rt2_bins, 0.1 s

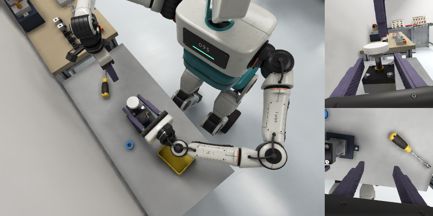R 425 -252 210, 0 0 -100, -21 -98 0, 66. L 459 -104 160, -6 -100 0, -100 6 0, 68. Base. Camera 592 265 961, -23 -31 -92, -66 75 -9

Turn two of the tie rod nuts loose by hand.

0 128 128 128 128 128 128 124 131 128 128 128 128 128 119 128 128 128
